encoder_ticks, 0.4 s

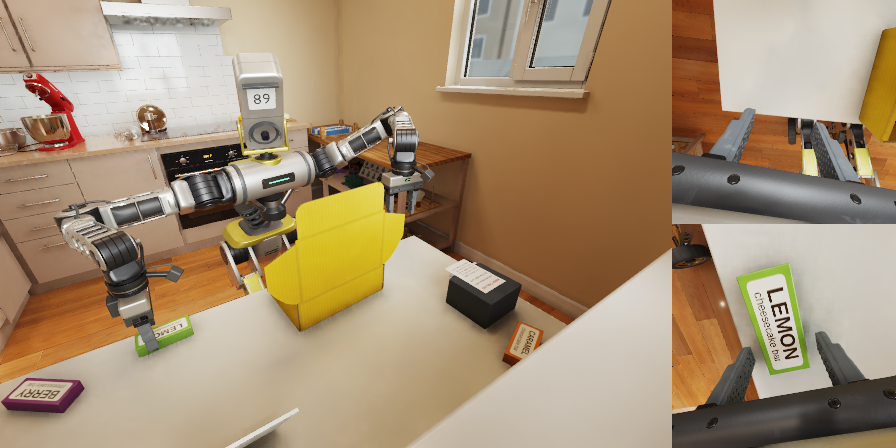R joints 124 92 -118 107 -89 96 -70, 343 -461 815, 0 0 -100, 100 -7 0, 68. L joints 132 43 -121 98 -61 87 31, 440 220 927, 0 1 -100, -25 -97 -1, 62. Torso joints 240. Base. Camera 978 -420 1309, -71 53 -45, 61 79 -3
3463,3092,707,3268,1037,3146,1252,68,3554,2535,672,3158,1357,3043,2399,62,240,0,0,2048

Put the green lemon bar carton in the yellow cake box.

3442,3096,695,3273,1025,3113,1252,68,3553,2535,671,3158,1357,3043,2399,62,240,0,0,2048
